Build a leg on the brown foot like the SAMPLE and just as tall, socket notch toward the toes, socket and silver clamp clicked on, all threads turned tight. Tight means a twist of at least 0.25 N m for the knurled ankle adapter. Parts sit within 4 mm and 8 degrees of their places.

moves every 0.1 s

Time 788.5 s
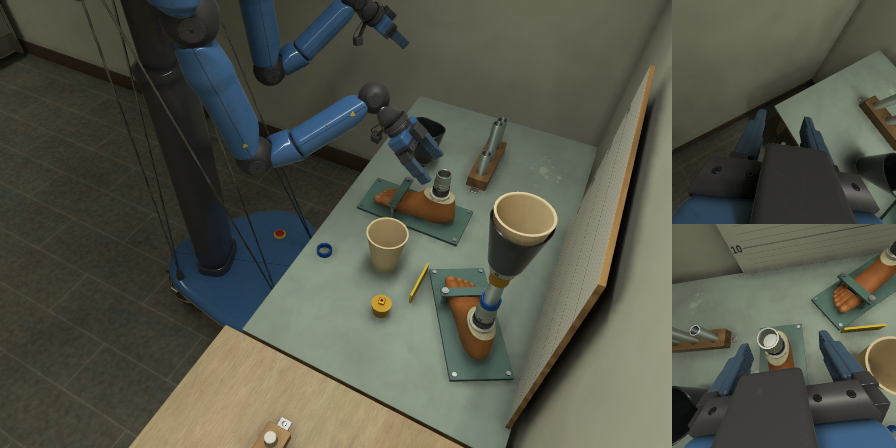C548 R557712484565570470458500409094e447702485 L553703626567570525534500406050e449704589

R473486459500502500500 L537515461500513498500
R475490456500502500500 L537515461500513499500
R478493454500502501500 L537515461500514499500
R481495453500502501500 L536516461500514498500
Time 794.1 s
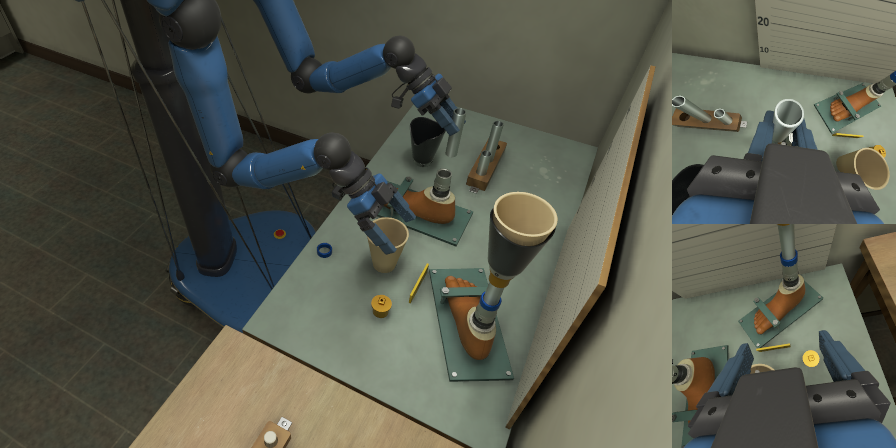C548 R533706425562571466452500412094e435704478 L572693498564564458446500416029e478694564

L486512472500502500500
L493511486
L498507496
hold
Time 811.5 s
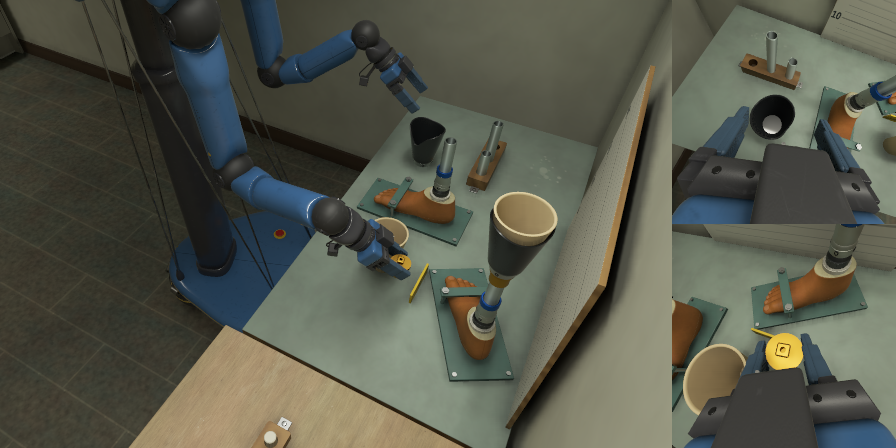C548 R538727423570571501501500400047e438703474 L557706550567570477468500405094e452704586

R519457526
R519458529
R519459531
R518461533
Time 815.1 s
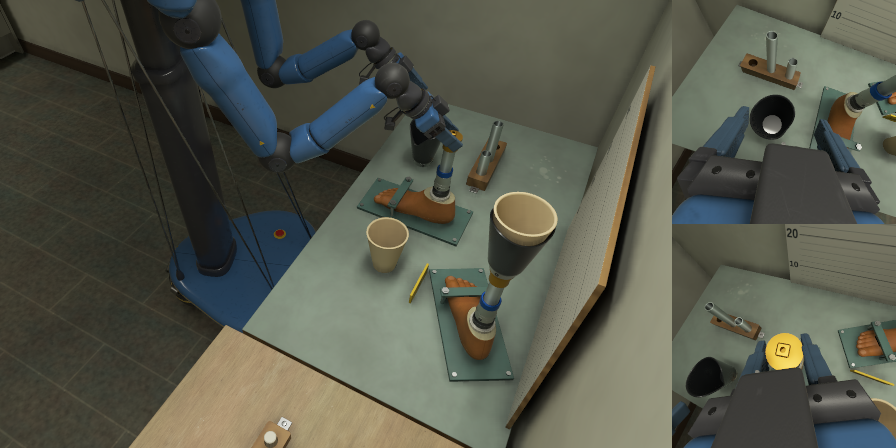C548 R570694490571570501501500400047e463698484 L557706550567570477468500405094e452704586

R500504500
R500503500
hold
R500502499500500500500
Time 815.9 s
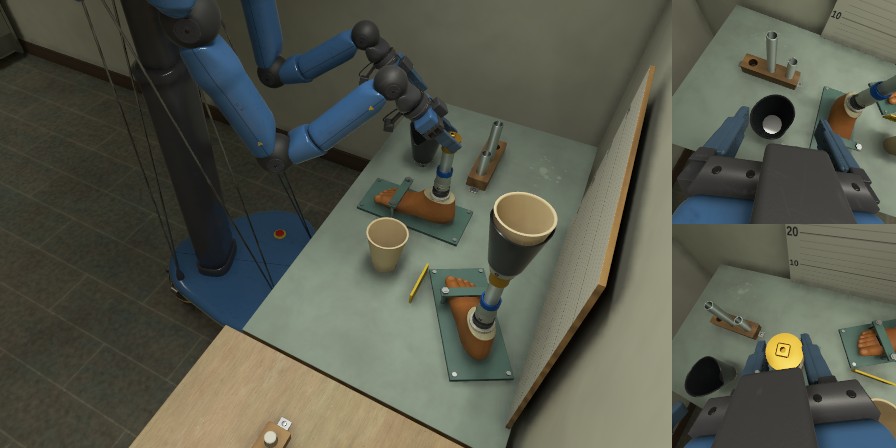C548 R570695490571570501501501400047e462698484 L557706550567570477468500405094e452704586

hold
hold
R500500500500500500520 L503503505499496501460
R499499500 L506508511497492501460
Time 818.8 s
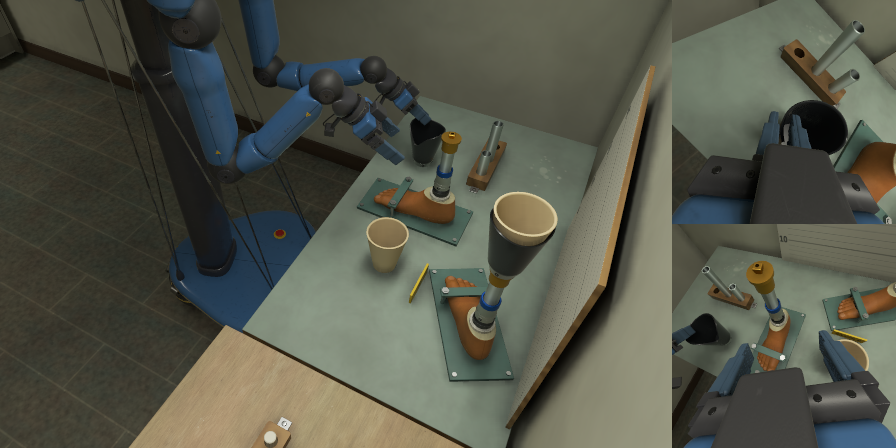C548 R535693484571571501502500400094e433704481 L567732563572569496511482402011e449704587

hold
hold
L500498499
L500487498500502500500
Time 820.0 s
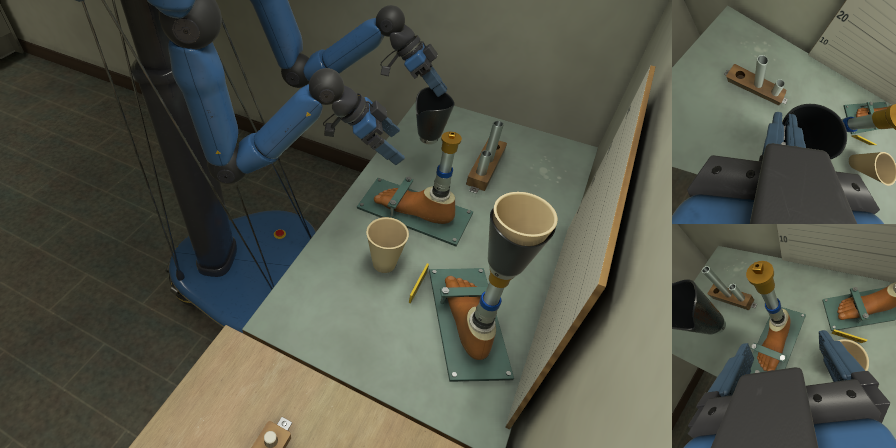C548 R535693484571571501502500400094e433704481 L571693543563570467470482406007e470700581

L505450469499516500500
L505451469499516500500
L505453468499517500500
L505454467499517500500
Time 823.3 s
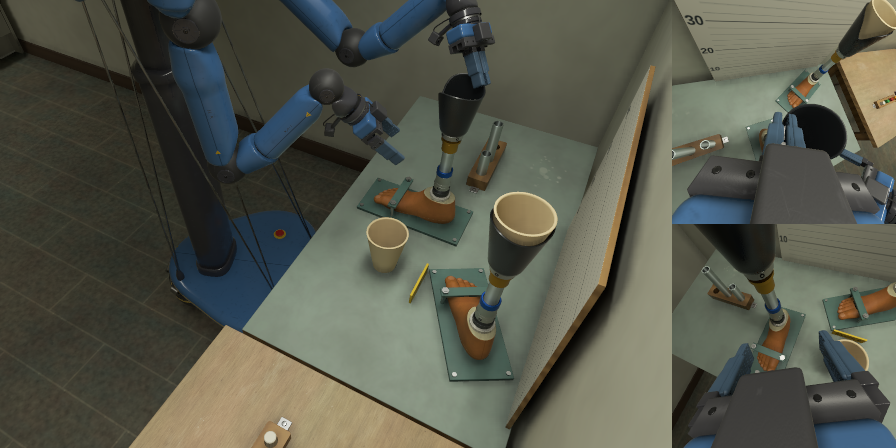C548 R535693484571571501502500400094e433704481 L580659493526570433417480447007e510670558

L499503500
L499503500
L499503500
L500502500
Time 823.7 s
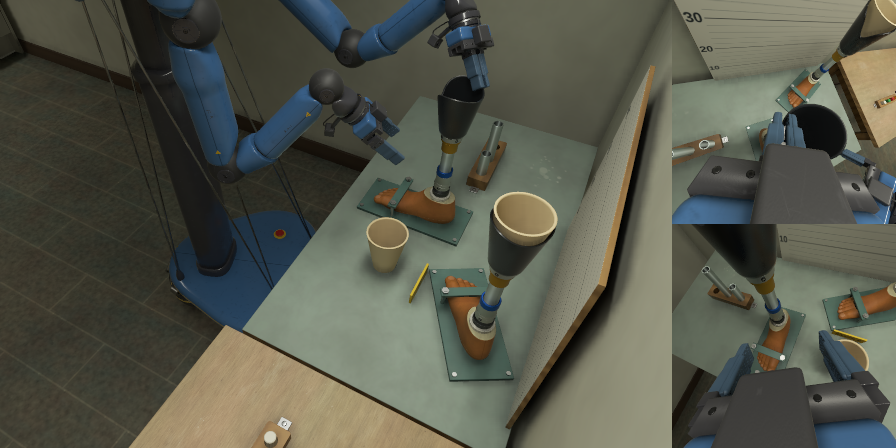C548 R535693484571571501502500400094e433704481 L580660493526570433417480448007e509671558

L500502500
hold
R500500500
L500499500
hold
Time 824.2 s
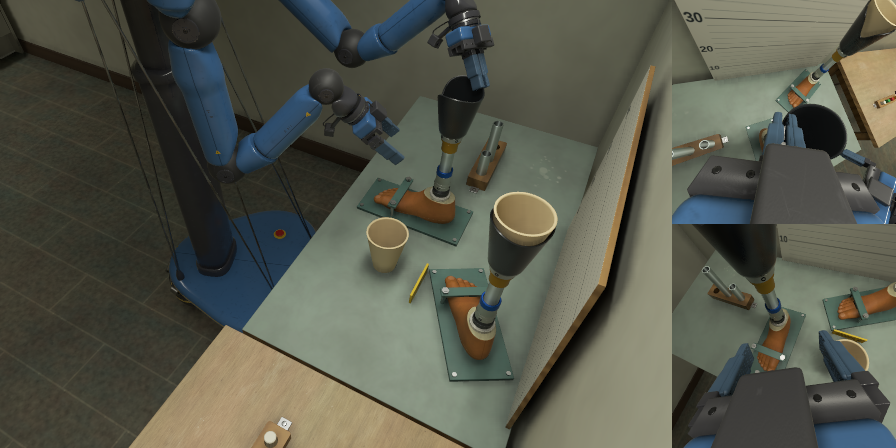C548 R535693484571571501502500400094e433704481 L580660494526570433417480447007e509671558

hold
hold
L500500500500500500520
hold
hold
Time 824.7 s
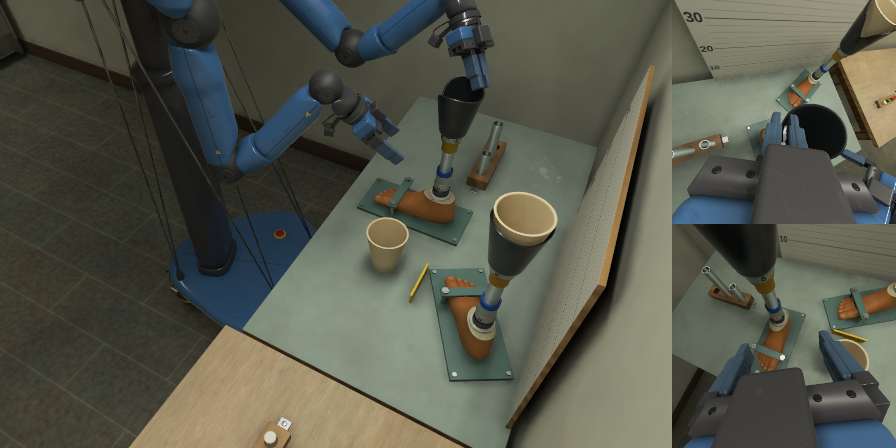C548 R535693484571570501502500400094e433704481 L580660493526570433417480447019e509671558

hold
hold
hold
L499499500
L500491501
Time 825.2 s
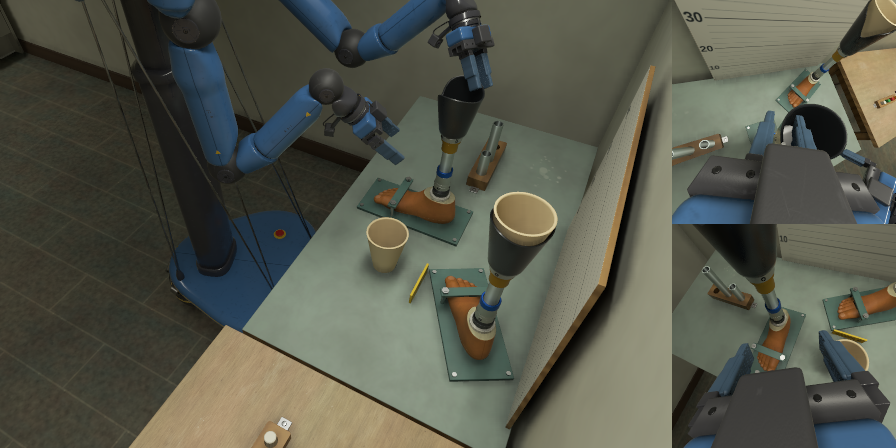C548 R535693484571571501502500400094e433704481 L580660493525570433417480447027e509671558

L502481501500500499540
L499476500500496497540
L494475497501490494540
L486480493502486492540
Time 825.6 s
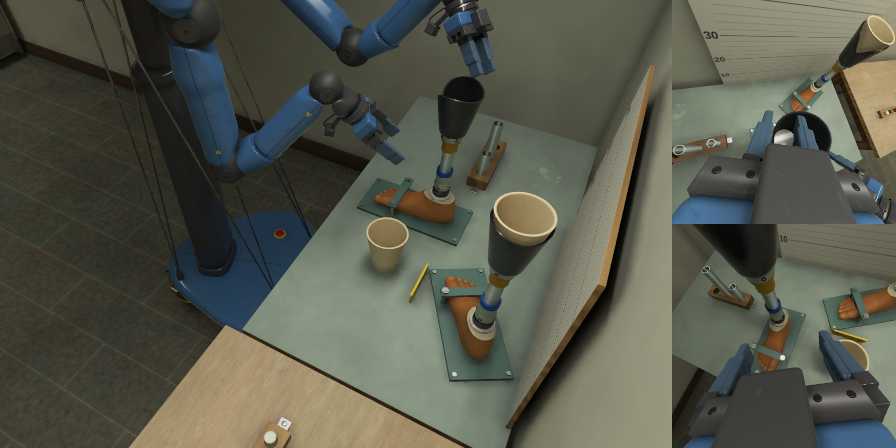C548 R535693484571571501502500400094e433704481 L579650493536568437422486439039e510669556

L478487489503485490540
L477497489503486491540
L481506491503487492534
L489511495503491494500
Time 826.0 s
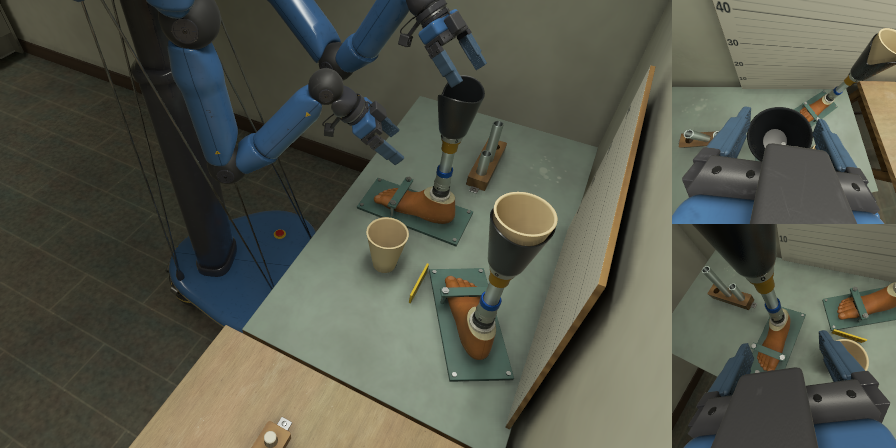C548 R535693483571570501502500400094e433704481 L569650488557565449435498424094e499675548

L496511499502495497500
L500507501
L500503500500499500500
L500500500
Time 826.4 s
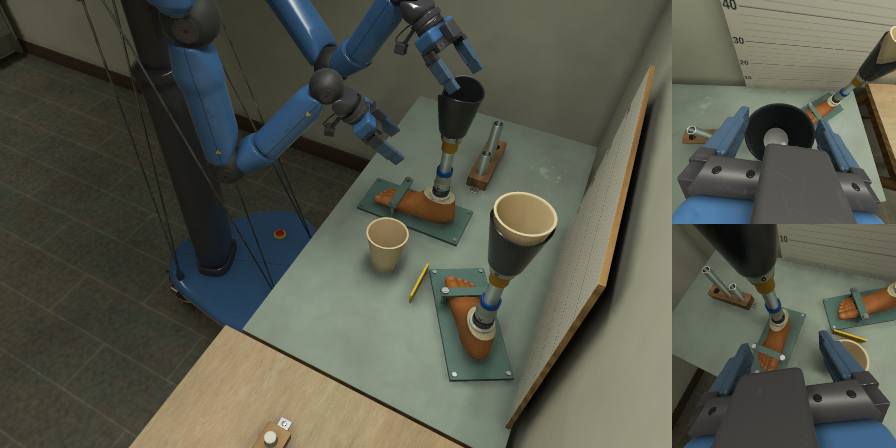C548 R535693484571571501502500400094e433704481 L569652489560565452437500422094e496677547

hold
hold
L500501500
L500503500
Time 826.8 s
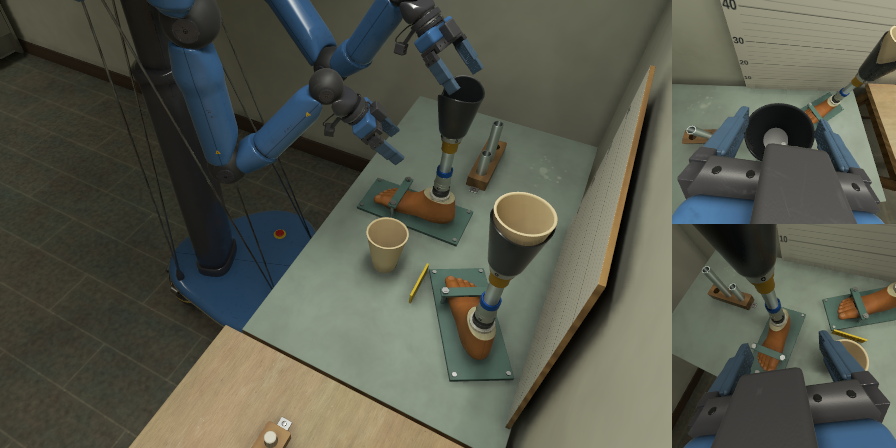C548 R535693484571571501502500400094e433704481 L569653489559565452437500422094e496677548

L500505500
L500505500
L500505499
L500505499
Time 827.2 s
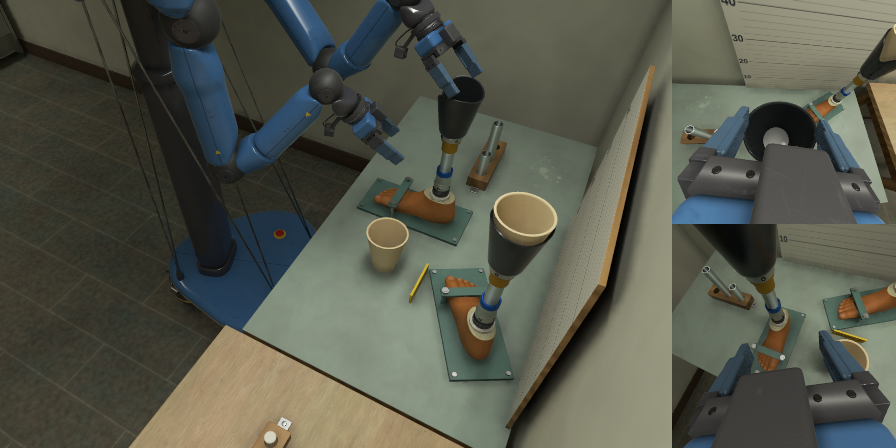C548 R535693484571571501502500400094e433704481 L569655488560564452437500422094e495679548

L500506500
L501508500500500500500
L501511500
L502513500
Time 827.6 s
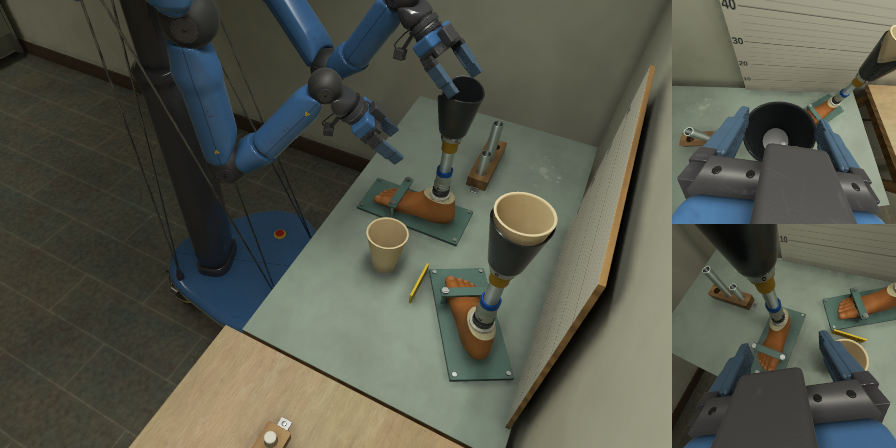C548 R534693484571570501502500400094e433704481 L569655488561563451437500422094e494680549

L502515499
L503516499
L503518500
L503521500
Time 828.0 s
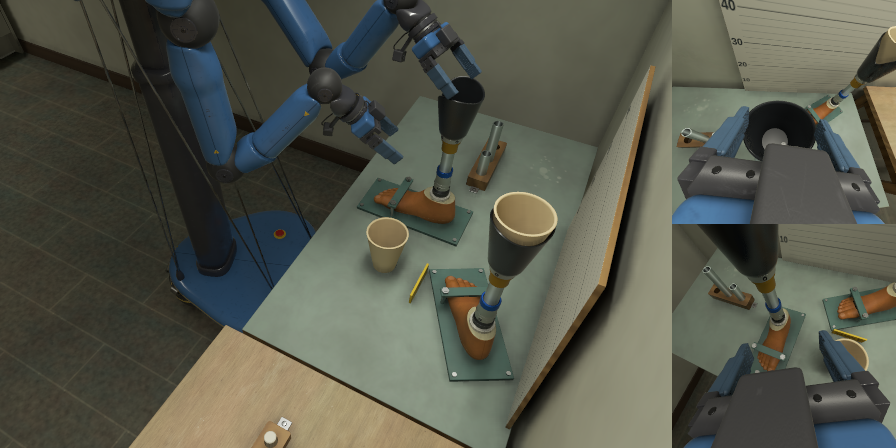C548 R534693484571570501502500400094e432704481 L569655488561561450437499422094e493680550

L504523499
L505525499
L505528499
L504503499500500501500
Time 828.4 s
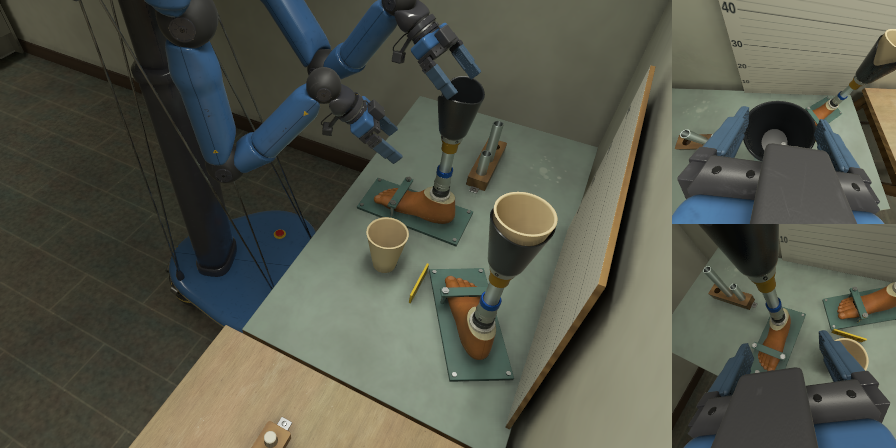C548 R534693484571570501502500400094e432704481 L568655489562560449437499422094e493681550

hold
L506503497
hold
hold
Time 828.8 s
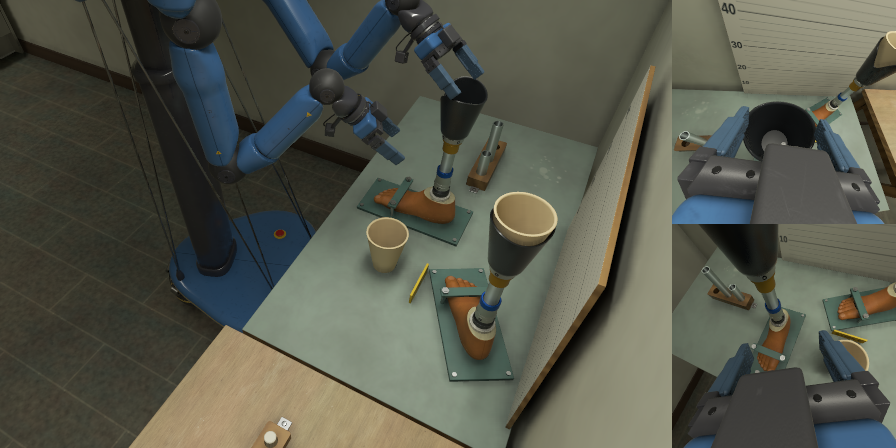C548 R535693484571570501502500400094e433704481 L570655488562560449437499422094e493681550

R499500500
L500502500501500501500
L501498500
L501495500
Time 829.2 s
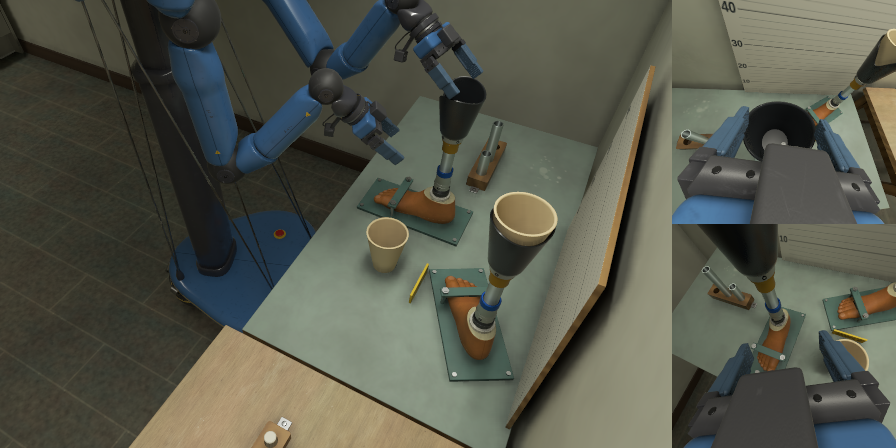C548 R535693484571571501502500400094e433704481 L570654488561561450437499422094e493680550

L500495500
hold
hold
hold
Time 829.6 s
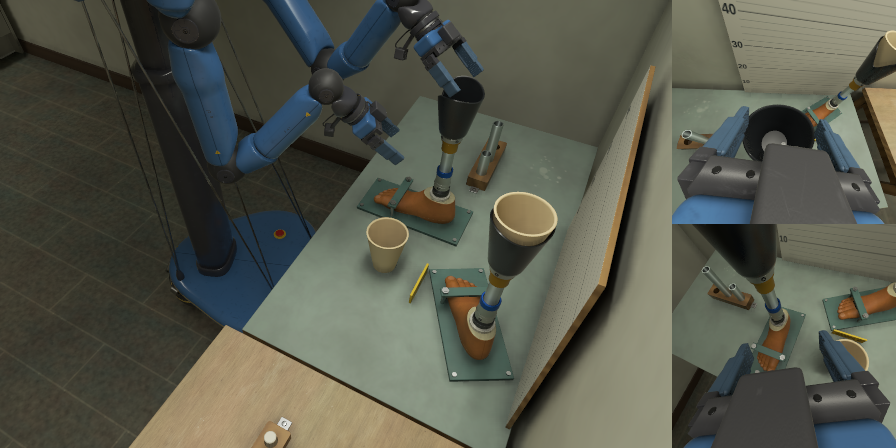C548 R535693484571570501502500400094e433704481 L570654488561561450437499422094e494680549

hold
R505495490500502500500
R510489479500505500500
R515484469500507500500
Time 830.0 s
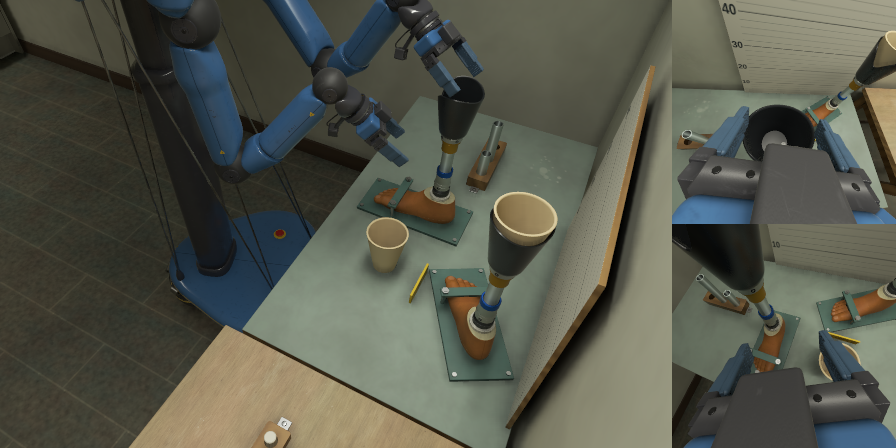C548 R538690478571571498497500400094e437704481 L570654488561561450437499422094e494680549

R518480462500509500500
R518476457500510500500
R518475456500510500500
R517474456500510500500
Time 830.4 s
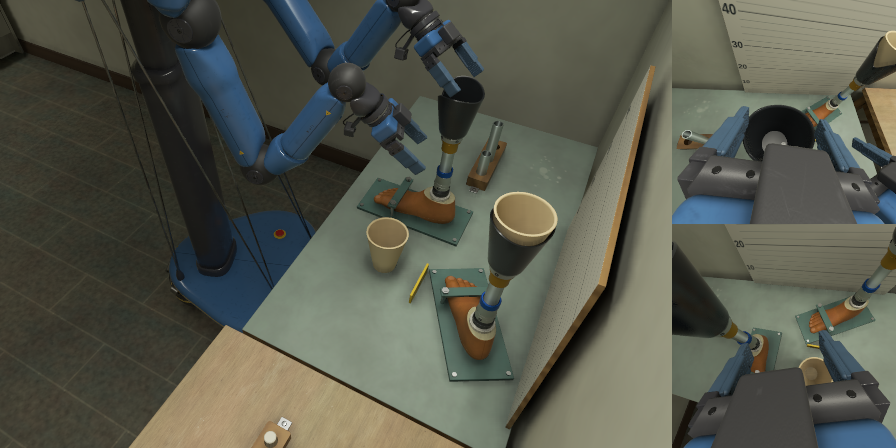C548 R546680459570571488483500401094e453701477 L570654488561561450437499422094e494680549

R515474457500510500500
R514476459499509500500
R513479464499509500500
R509484474500507500500
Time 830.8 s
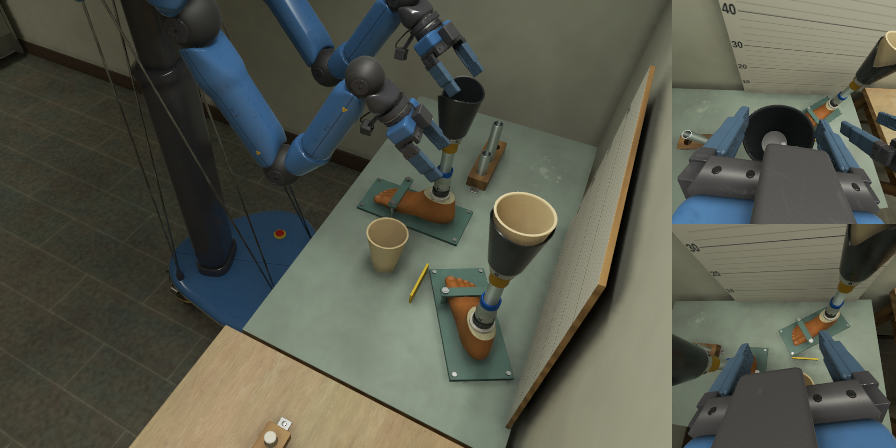C548 R552670442567571479470500405094e468695469 L570654488561561450437499422094e494680549

R505489484500504500500 L499498500500500500460
R502495493 L492491498500501500460
L483483494499503500460
L467483489499507501500
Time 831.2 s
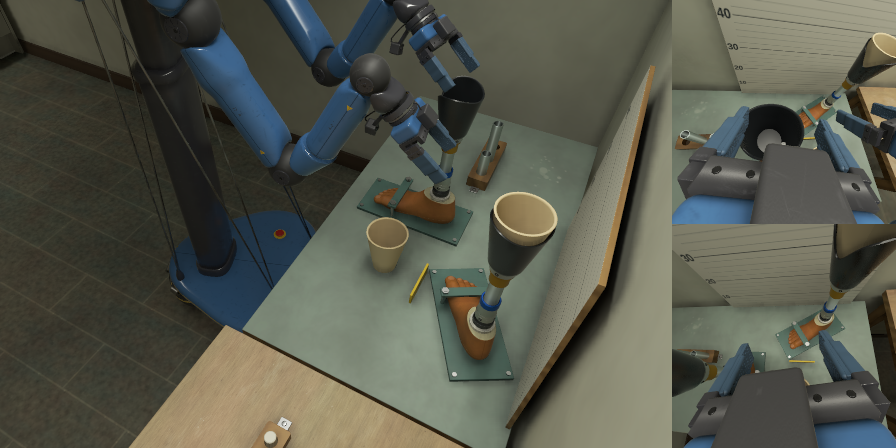C548 R553668439567571477468500405094e471693467 L565649486560560447435498424090e494679548

L454489485498510502500
L451506482497512502460
L456525480497513502466
L467539480498513502500
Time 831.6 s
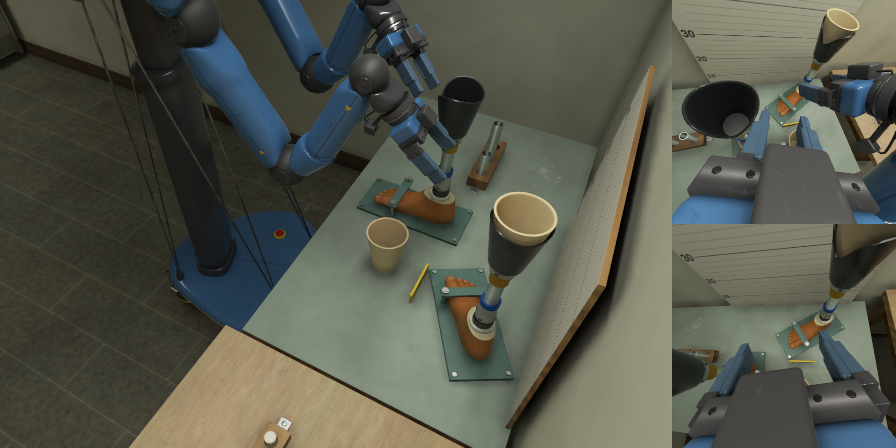C548 R553668439567571477468500405094e471693467 L545654478547560435422494438034e487684547

L478547480498512502500
L488552481498511502500
L493553481498510502500
L497552481498509501500
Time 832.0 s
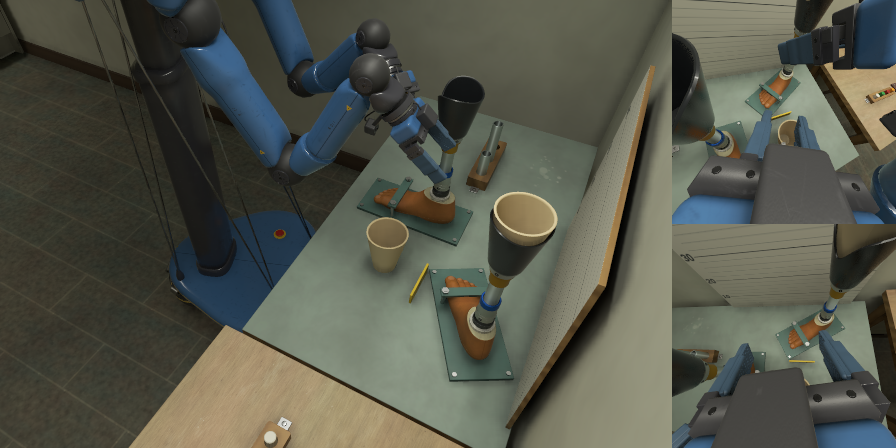C548 R553668439567571477468500405094e471693467 L540677469535559427413490451034e477692556

L500552481498508501500
L503553481498508501500
L504553480498508501500
L505552480499508501500
